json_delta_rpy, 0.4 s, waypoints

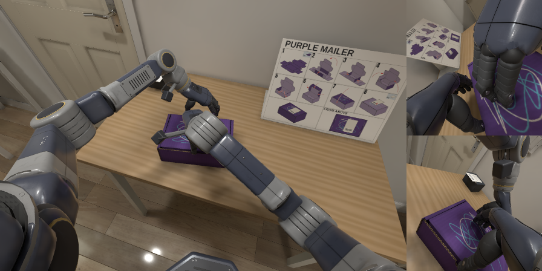R 485 137 880, 14 7 -99, 90 41 15, 90, tips 16 -9 123, 21 96 126, 4 96 125, -13 97 122, -28 97 106. L 599 130 851, 1 -1 -100, -15 99 -1, 76, tips 13 -2 124, 20 -93 126, 4 -92 125, -12 -93 121, -28 -94 107. Base. Head 12 52. Camera 107 17 1385, 60 13 -79, 21 -98 0

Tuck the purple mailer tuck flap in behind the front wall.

{"right": {"position": {"x": 4.7, "y": -3.1, "z": 0.0}, "rotation": {"roll": 0.2, "pitch": -1.5, "yaw": 0.2}, "grip": 0.77, "thumb": {"thumb_x": -11.3, "thumb_y": 35.2, "thumb_z": 0.0}, "index": {"index_x": 0.2, "index_y": -0.4, "index_z": -0.2}, "middle": {"middle_x": -0.1, "middle_y": 0.2, "middle_z": 0.5}, "ring": {"ring_x": 0.0, "ring_y": 0.2, "ring_z": 0.0}, "little": {"little_x": 0.0, "little_y": 0.2, "little_z": 0.3}}, "left": {"position": {"x": -5.5, "y": -1.4, "z": -0.4}, "rotation": {"roll": 0.2, "pitch": 0.5, "yaw": -0.4}, "grip": 0.81, "thumb": {"thumb_x": 13.7, "thumb_y": 2.0, "thumb_z": -0.4}, "index": {"index_x": 4.1, "index_y": 1.3, "index_z": 0.4}, "middle": {"middle_x": 0.0, "middle_y": 0.1, "middle_z": 0.0}, "ring": {"ring_x": 0.1, "ring_y": 0.4, "ring_z": 0.6}, "little": {"little_x": 0.8, "little_y": 0.8, "little_z": -0.2}}, "head": {"pan": -0.4, "tilt": -0.1}}
